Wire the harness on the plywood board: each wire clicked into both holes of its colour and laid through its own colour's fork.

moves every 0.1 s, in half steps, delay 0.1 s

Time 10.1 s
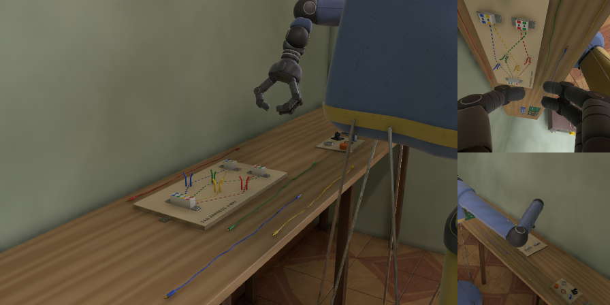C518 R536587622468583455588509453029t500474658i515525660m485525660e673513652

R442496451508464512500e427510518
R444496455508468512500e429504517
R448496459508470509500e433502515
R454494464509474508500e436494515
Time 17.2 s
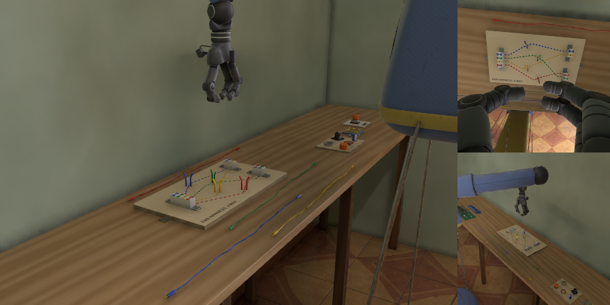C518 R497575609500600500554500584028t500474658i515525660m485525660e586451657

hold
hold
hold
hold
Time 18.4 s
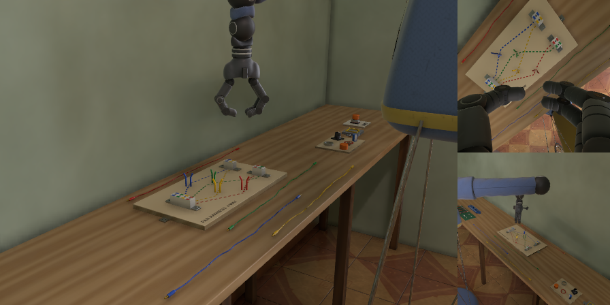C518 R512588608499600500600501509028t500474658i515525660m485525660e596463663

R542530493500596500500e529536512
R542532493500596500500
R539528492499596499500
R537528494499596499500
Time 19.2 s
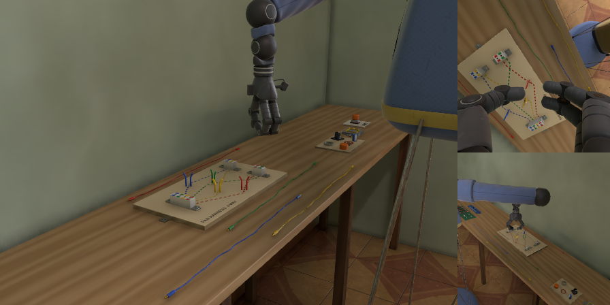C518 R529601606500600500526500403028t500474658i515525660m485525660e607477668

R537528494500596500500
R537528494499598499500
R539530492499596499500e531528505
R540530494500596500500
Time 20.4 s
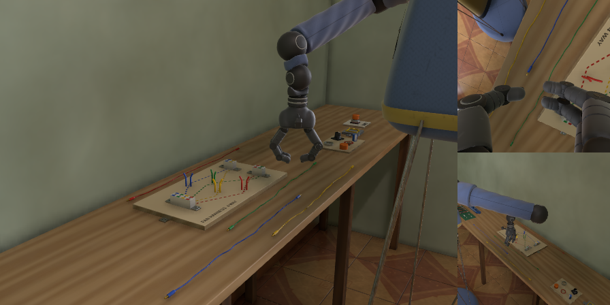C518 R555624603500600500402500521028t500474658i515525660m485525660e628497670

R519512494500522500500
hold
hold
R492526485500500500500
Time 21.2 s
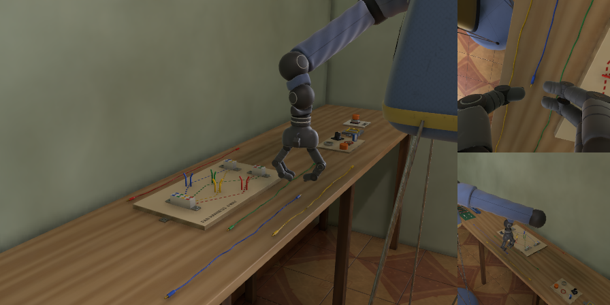C518 R556639598500600500406500535028t500474658i515525660m485525660e626506668

R495550486e494534490
R500542494e502526493
R502536496
R500522497
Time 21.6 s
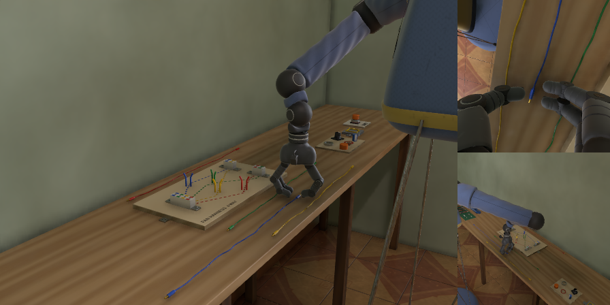C518 R555650596501600500407501536028t500474658i515525660m485525660e622514665

hold
hold
Rt500504501i500497501m500497501
Ri500496501m500496501
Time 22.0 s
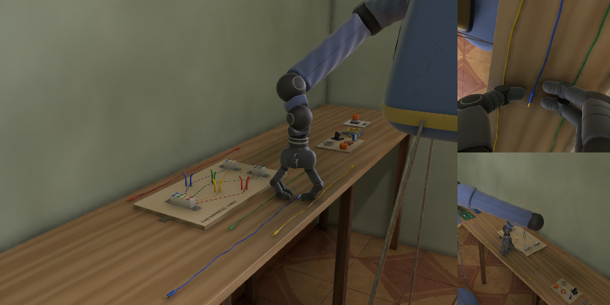C518 R555652596500600500407500536028t500474658i515524659m485524659e622515665

Rt500504500i500496500
Rt500503500i500495500m500495500
Rt500503500i500495500m500495500
Rt500503500i500495500m500495500
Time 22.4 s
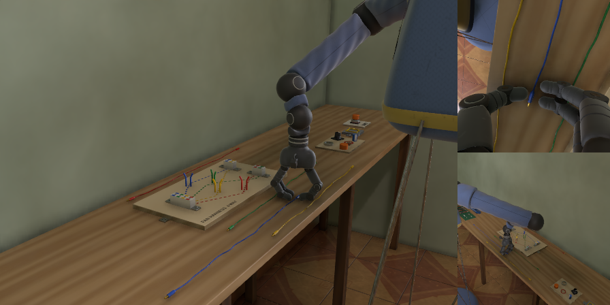C518 R555652596500600500407500536018t500479658i515519660m485519660e622515665

Rt500503500i500495500m500496500
Rt500503500i500495500m500496500
Rt500503500i500496500m500496500
Rt500504501i500496501m500496501
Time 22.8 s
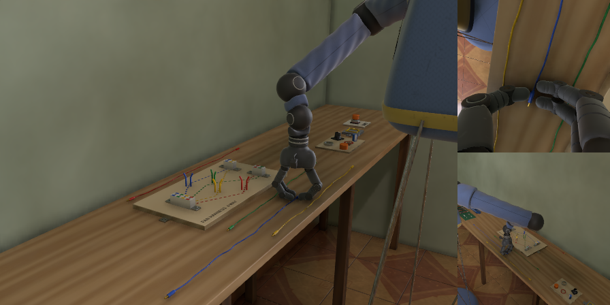C518 R555652596500600500407500536009t500482658i515513660m485514659e622515665

Ri500496501m500496501
Rt500504500i500496500m500496500
Rt500504500i500495500m500495500
Rt500504500i500495500m500495500
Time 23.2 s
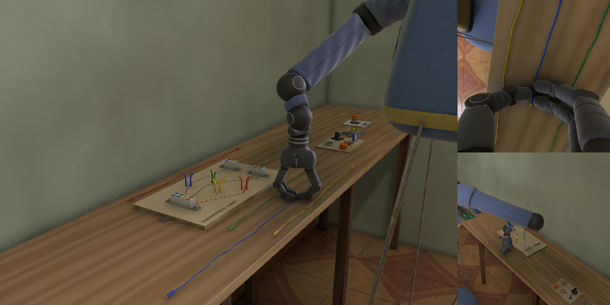C518 R555652596500600500407500536001t500486659i515509660m485510660e622515665

Rt500499500i500495500m500501500
Rt500500499i500499500m500499500
Rt500503499i500498499m500498499
Rt500504499i500498499m500496499
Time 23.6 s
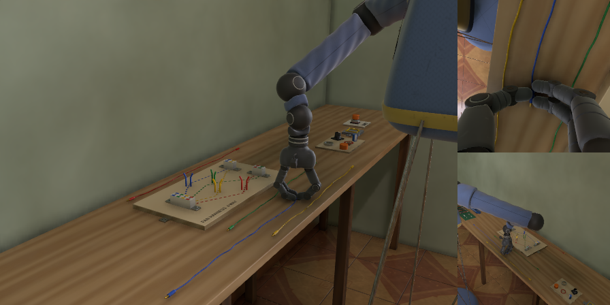C518 R555652596500600500407500536000t500486658i515506660m485509660e622515665

Ri500498499
R503494497m500497499
R500486497
R500476497t500504498
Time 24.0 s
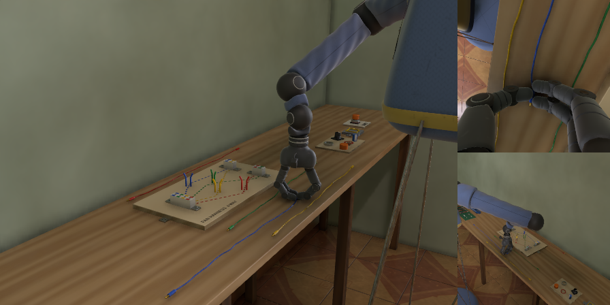C518 R555651596500600500407500536000t500487659i515506660m485508660e622515665

R500466497i500497498m500496498
R500454497t500505497
R500450497m500495498
R501466499i500496498
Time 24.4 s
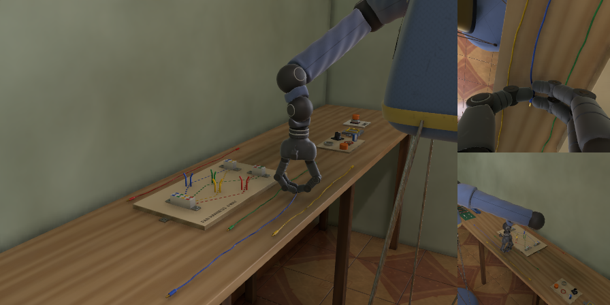C518 R555644596500600500407500536000t500487659i515506660m485508660e623512666

R501486499
hold
hold
hold
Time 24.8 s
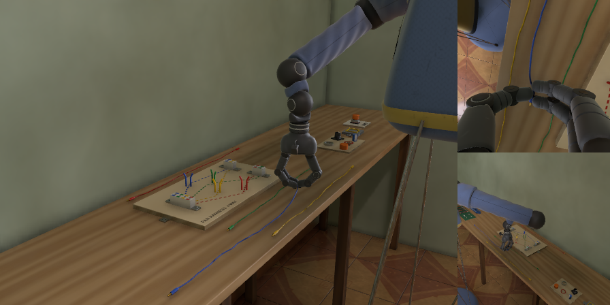C518 R555641596500600500407500536000t500487659i515505660m485508660e623510667

hold
R500520497e499506499
R500542497e498518494
R500552497e501530492
R502546496e505528493
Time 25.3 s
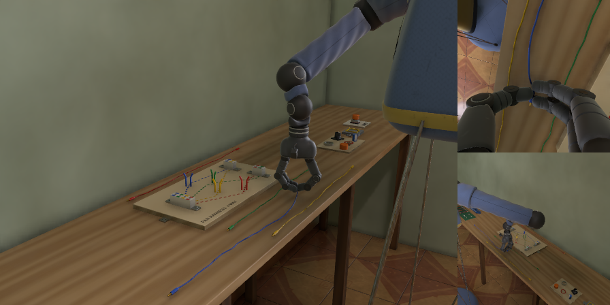C518 R555646596500600500407500536000t500487659i515505660m485508660e622512666

R502528496e504516496
hold
hold
hold
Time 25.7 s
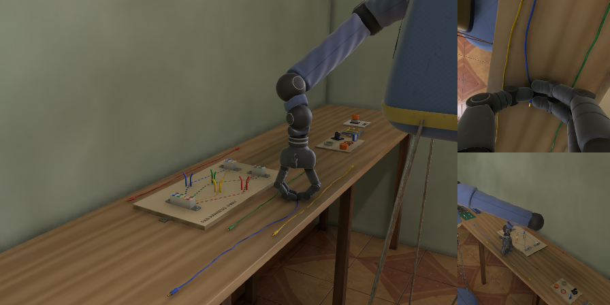C518 R555652596500600500407500536000t500487658i515505660m485508660e622515665

Rt500504498i500499499m500497499
Rt500497500i500507500m500505500
Rt500489501i500516500m500513500
Rt500487501i500518501m500516501
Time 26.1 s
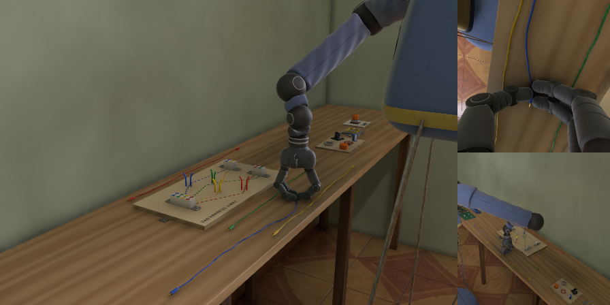C518 R555652596500600500407500536000t500487658i515508659m485509659e622515665

Rt500487501i500517501m500516501
Rt500489501i500513501m500512501
Rt500492502i500509501m500509501
Ri500506501m500507501
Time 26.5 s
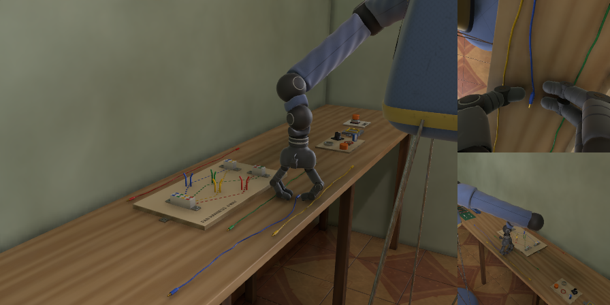C518 R555652596500600500407500536030t500473658i515526659m485525659e622515665

hold
Rt500500501i500504501
Rt500505499i500499500m500499500
Rt500507499i500497500m500496500
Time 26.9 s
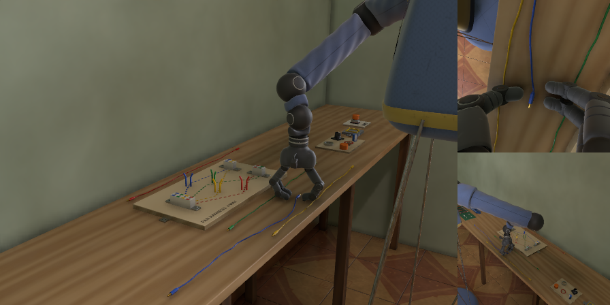C518 R555652596500600500407500536035t500471658i515529659m485529659e622515665

Rt500507498i500496499m500495499
Rm500496500
R503482497i500498500
R503448497t500501500
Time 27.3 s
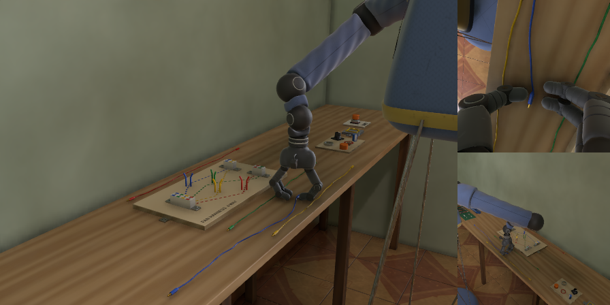C518 R555652596500600500407500536024t500478656i515526658m485525658e622515665

R504418504
R509402516t500495502i500499501m500500501e531442520
R515408532e543436521
R511444525
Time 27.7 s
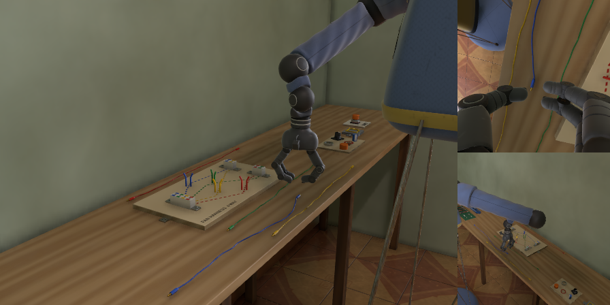C518 R556635599500600500407500536025t500477657i515525659m485525659e626508668

Ri500500501
R500498497
hold
R503494500
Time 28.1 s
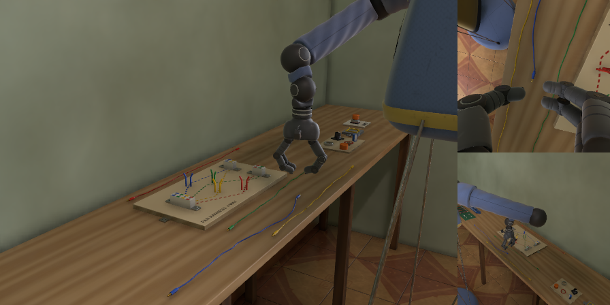C518 R557631601500600500407500536028t500474658i515525660m485525660e629502669

R513468521
R523438544501502501500
R525428553
R524442543500502500500
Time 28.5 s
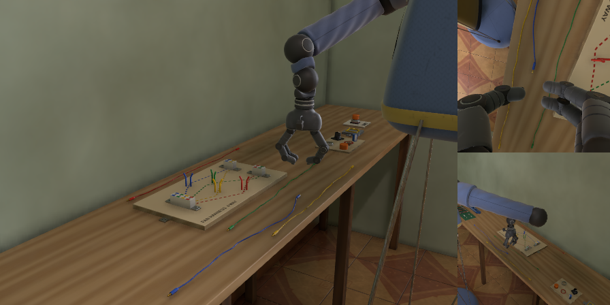C518 R560623608499600500407499537028t500474658i515525660m485525660e636498671

R513466523
R502486509
R499496499
hold
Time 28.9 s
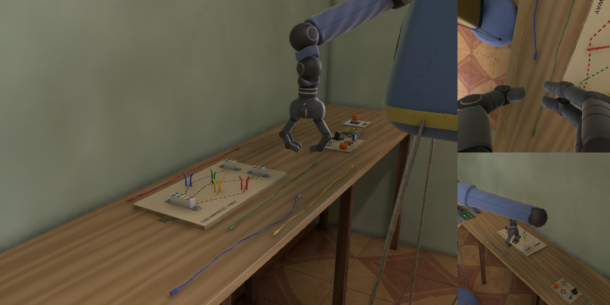C518 R563617613499600500407500537028t500474658i515525660m485525660e644493672

R500500494
R495520483e485512498
R489546467500496500500e463524495
R480572453500494500500
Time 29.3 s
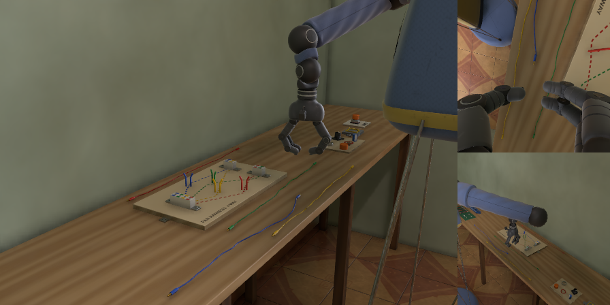C518 R562620610500600500407500537028t500474658i515525660m485525660e642494672

R474586446500494500500
R477590443500494500500
R482582449501494501500e449556481
R488566465
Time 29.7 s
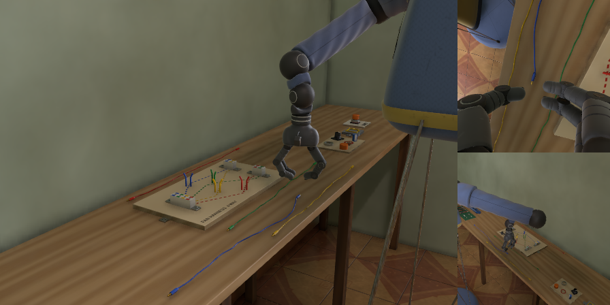C518 R557639600501600500405501533028t500474658i515525660m485525660e628505668

R496552480
R498544491
R500540497
R499524499
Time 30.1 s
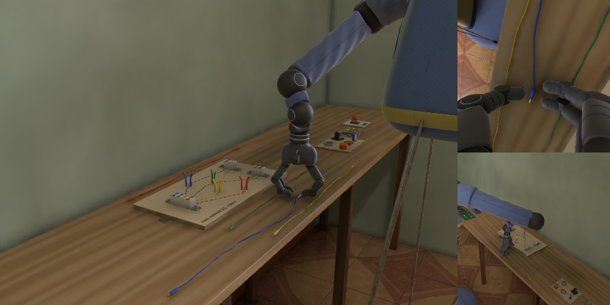C518 R556650597500600500405500532028t500474658i515525660m485525660e623514666

hold
hold
Rt500503501i500498501m500498501
Rt500505501i500496501m500496501
hold
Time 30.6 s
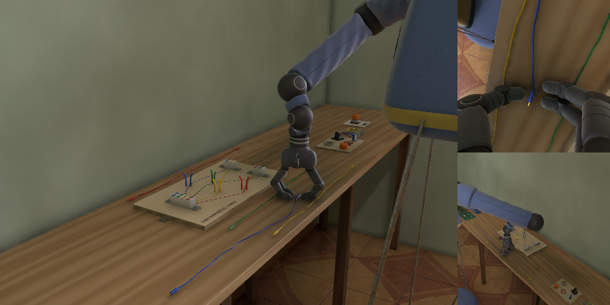C518 R555652597500600500405500532027t500474658i515524659m485524659e623515665

Ri500496501m500496501
Rt500503500i500495500m500496500
Rm500495500
Rt500503500i500495500
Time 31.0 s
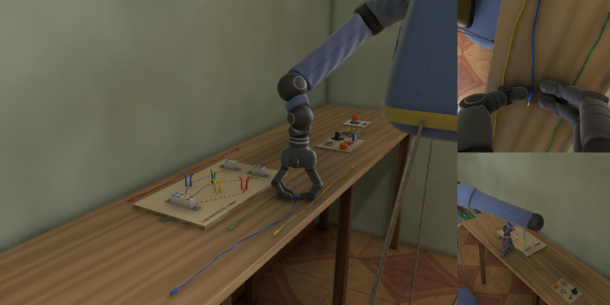C518 R555652597500600500405500532018t500479658i515519660m485519660e623515665

Rt500503501i500496501m500496501
Rt500503501i500496501m500496501
Rt500503501i500496501m500496501
Rt500504500i500495500m500496500
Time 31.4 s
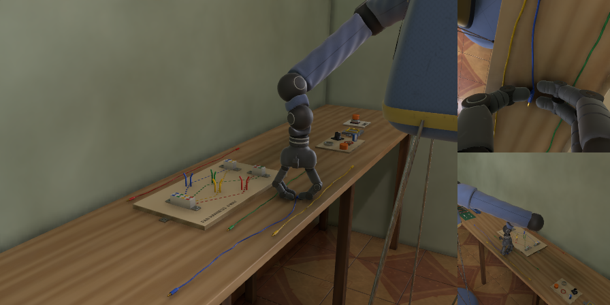C518 R555652597500600500405499532009t500483658i515514660m485515660e623515665

Ri500495500m500495500
Rt500504500i500495500
Rt500503501m500496501
Rt500500501i500496501m500496501
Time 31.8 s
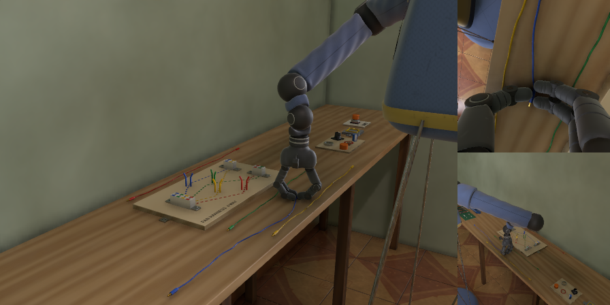C518 R555652597500600500405500532000t500486658i515509659m485510659e623515665

Rt500498501i500496501m500501501
Ri500495500
R504504496t500502499i500500499m500499499
Rt500504499i500499499m500497499
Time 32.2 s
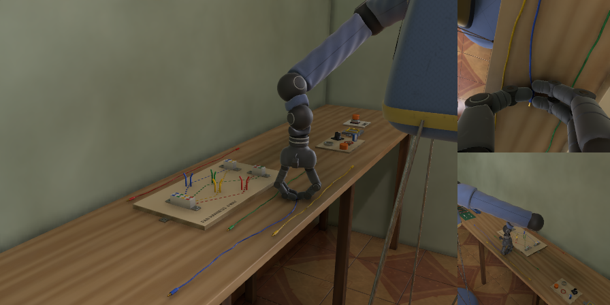C518 R555652597499600500405499532000t500486658i515506660m485509660e623515665

hold
hold
R503496497
R503488497
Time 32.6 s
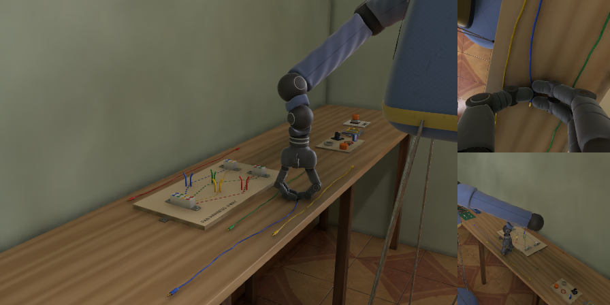C518 R555652597499600500405499532000t500487658i515506660m485509659e623515665

R500476497
R500466497t500503498i500497498
R502456496t500504498m500496498e504474507
R502450496e502468509
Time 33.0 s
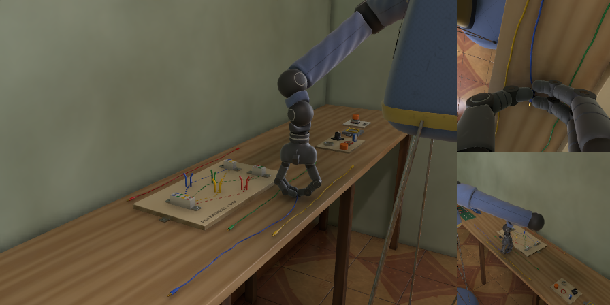C518 R556648597500600500405500532000t500487658i515507660m485508660e624513666

R499462499t500505497i500496498
R501484499
hold
hold
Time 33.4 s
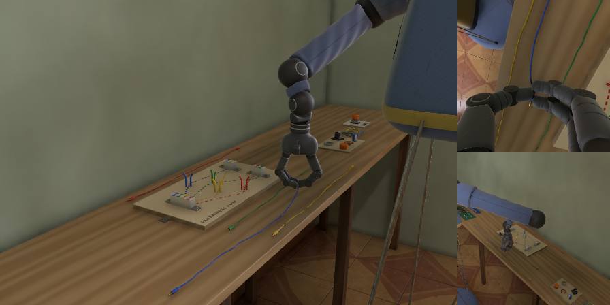C518 R556641597499600500405499532000t500487658i515506660m485508660e624509667

R511482522497504505500
R524466545493510514500
R532456557492512521500e650448522
R532458554489514523500e658448512
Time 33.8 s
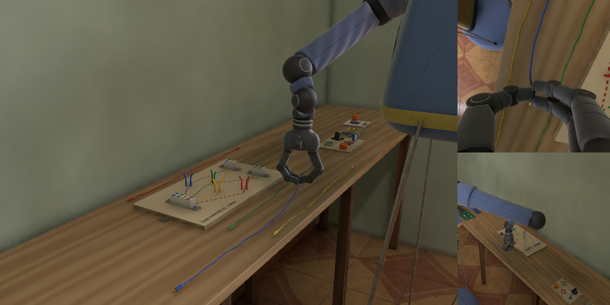C518 R558638602495600498406496535000t500487658i515506660m485508660e635506669

R529458554487514525500e663454500
R528462556488516526500
R525462553485518529500
R527462551485518532500
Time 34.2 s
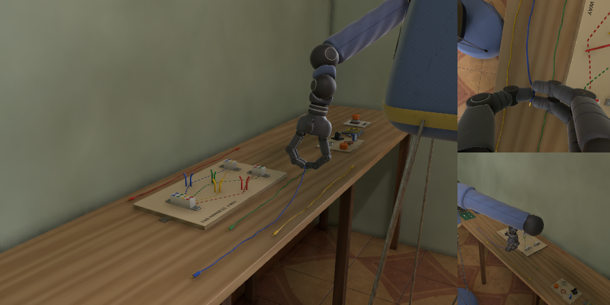C518 R564630613478597492412484545000t500487658i515506660m485508660e666497670

R526460557484518533500
R520456568480522541500
R511454579476528548500
R491456583474530552500
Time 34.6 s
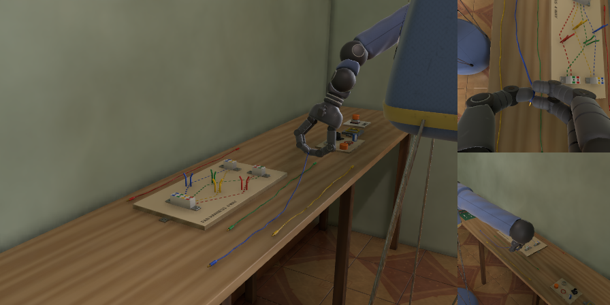C518 R568622625455588485425471559000t500488658i515506660m485508660e697489662

R464462580473530554500
R433474570470530553500
R411486557470532553500
R395498545470534553500e419568529
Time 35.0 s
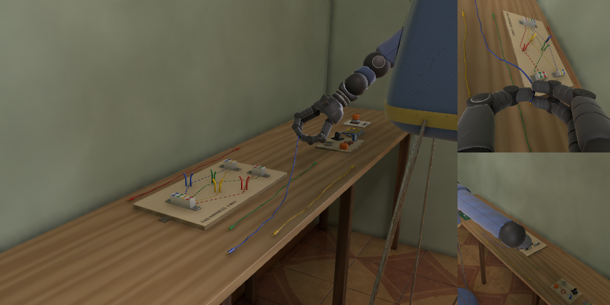C518 R561614642424563484452463579000t500487658i515506660m485508660e708487657

R387506533470534551500
R378508528472532546500
R378510525473530542500
R375508525477528537500e382614503
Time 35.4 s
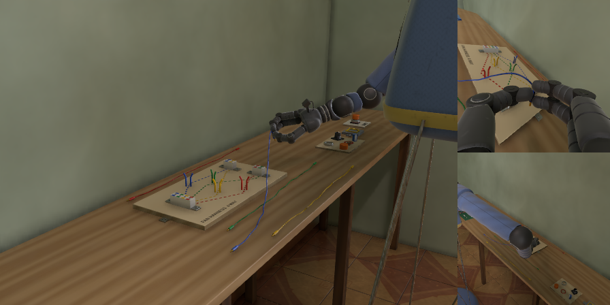C518 R537614651405531493483471594000t500488658i515506660m485508660e690503663

R381512523478524530500e388606495
R397520516486516520500e403588490
R420532509492510509500e420572488
R439538503497506505500
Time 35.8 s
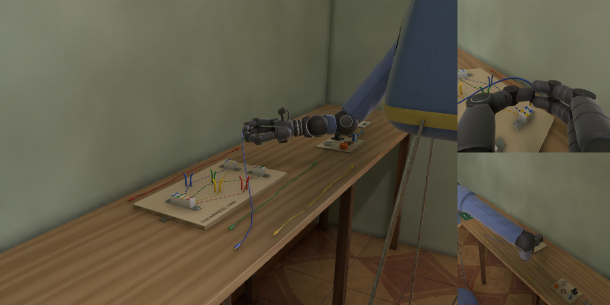C518 R513616657401511504502483599000t500487658i515506660m485508660e668523663

R456540499
R475528496
hold
hold
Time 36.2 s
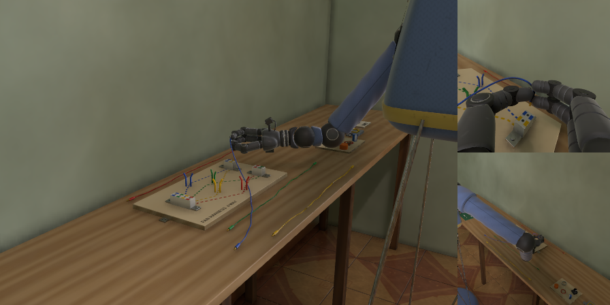C518 R504624658401508506505485599000t500487658i515506660m485508660e658532660

hold
hold
hold
hold
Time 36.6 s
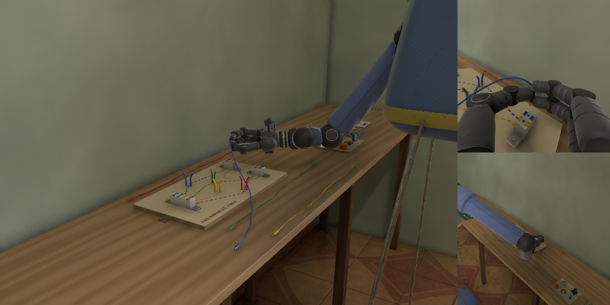C518 R503624658401508506505485599000t500487658i515506660m485508660e658532660

hold
hold
hold
hold
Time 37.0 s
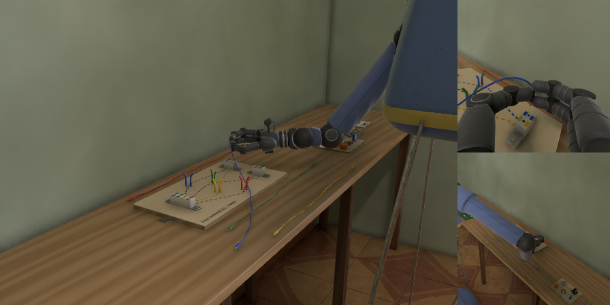C518 R503624658401508506505485599000t500488658i515506660m485508660e658532660

R497510500
R497522503
R496528501
R497526500497500500500
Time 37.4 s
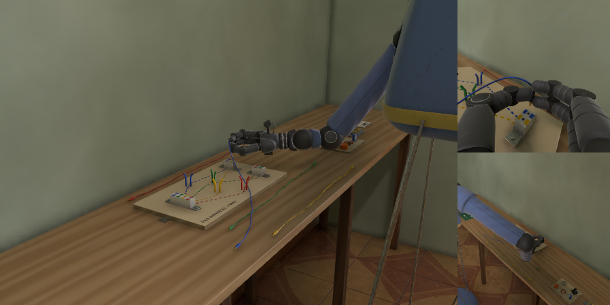C518 R503627659401508506505485599000t500488658i515506660m485508660e657534660

R499516499
hold
hold
hold
R496504498e486506499
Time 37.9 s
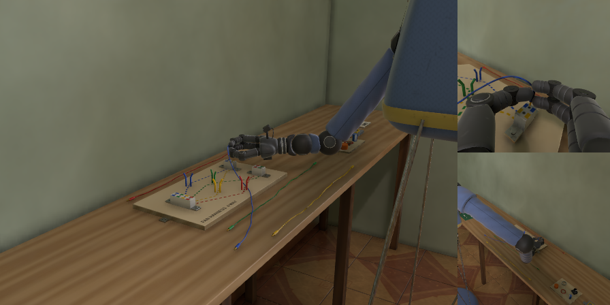C518 R502631659401508506505486599000t500488658i515506660m485508660e655537658

R492512499503500500500e480512496
R490512498e482514495
R492508497
R493504498
